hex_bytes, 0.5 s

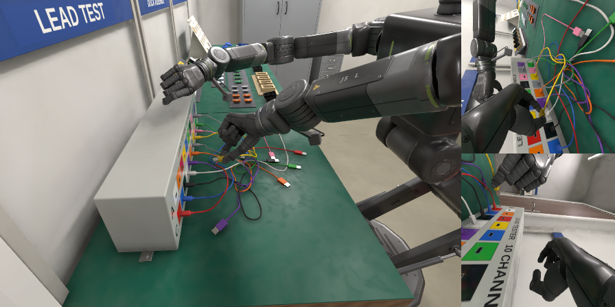R -180 236 576, -83 42 -37, 21 -37 -90, 6, tips 17 31 106, 18 62 108, 6 43 74, -10 40 66, -21 39 59. L -19 330 476, -64 75 -16, 24 0 -97, 2, tips 16 -35 124, 16 -60 126, 7 -45 63, -10 -43 55, -22 -42 51. Base. Camera 431, -1 56 83, 100 2 0

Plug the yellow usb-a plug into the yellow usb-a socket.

7FE7F77FF800800800EFB8008008008008008008008008008008008008008008006446F699AA407D29FBFFF7F38758277E778F832800800800800800800800800800800800800
